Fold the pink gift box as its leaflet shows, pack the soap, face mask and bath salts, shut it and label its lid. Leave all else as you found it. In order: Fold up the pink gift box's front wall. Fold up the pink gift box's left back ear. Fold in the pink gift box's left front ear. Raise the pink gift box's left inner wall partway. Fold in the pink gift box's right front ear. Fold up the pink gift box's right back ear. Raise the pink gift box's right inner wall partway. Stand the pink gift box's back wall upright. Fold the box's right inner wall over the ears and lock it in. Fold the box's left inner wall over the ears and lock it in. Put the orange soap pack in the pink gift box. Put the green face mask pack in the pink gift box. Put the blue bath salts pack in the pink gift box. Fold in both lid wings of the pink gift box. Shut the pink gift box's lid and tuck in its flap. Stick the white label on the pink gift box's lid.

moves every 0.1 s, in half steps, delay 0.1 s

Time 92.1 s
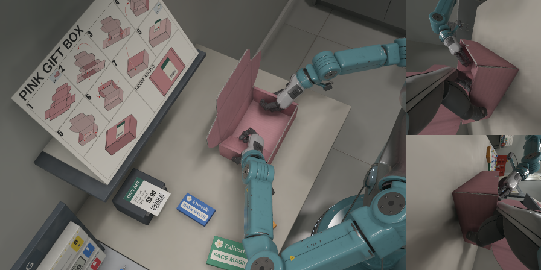C562 R534840457438569537449499414004t514541623i521560624m504561624e643812480 L510835411447579532454505411053t516486625i521419625m504418626e523782305

L496508498481500517500t500495499i500505499m500504499
L496508498481500517500t500494499i500505500
L498506498481500515500i500506500m500503500
L498506498481500515500
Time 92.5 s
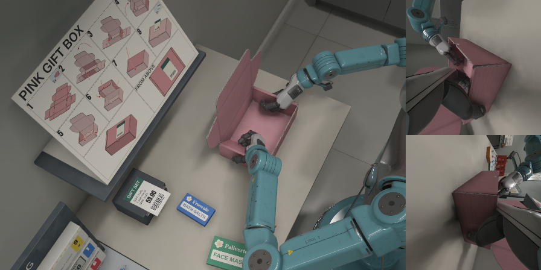C562 R534840457438569536449499414004t514541623i521560624m504561624e643812480 L509836410438575521455487412044t516481624i521421625m504422624e522782309

L498508498483500515500t499496500i500506500m500503500
L496506498492500510500t499496500i500506500m500503500
L496506496502500504500t500495500
L496506496508502498500t501494499i500507499m500503500
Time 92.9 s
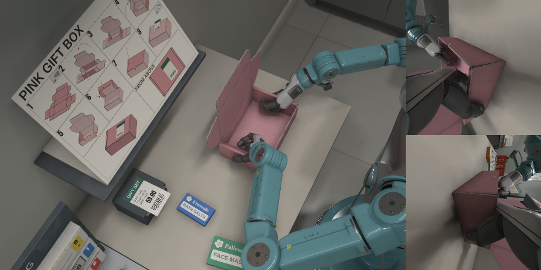C562 R534840457438569536449499414004t514541623i521560624m504561624e643812480 L509837409431571515456476413038t515478624i521425625m504425624e521783313

L496504496512502496500i500507499m500503500
L494504494514500497500t501494499i500508499m500503500
L496504496512500496500t501494499i500508499m500503500
L496504498508500496500t500493499i500508499m500503500
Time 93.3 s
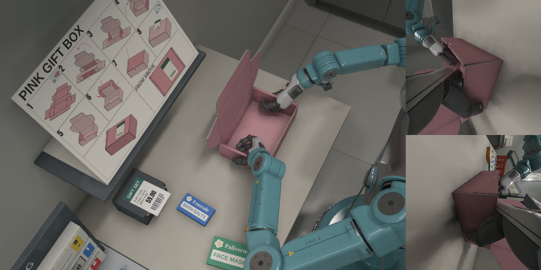C562 R534840457437569536449499414004t514541623i521560624m504561624e643812480 L508838408433571522455484412029t516473623i521428625m504428624e523784308

L498504498506500498500t500493499i499508499m500504500
L498502498508500498500t501492498i499508498m500504499
L498500498510500496500t501491498i499509498m500504499
L496500498512500494500t502490498i500509498m500504499
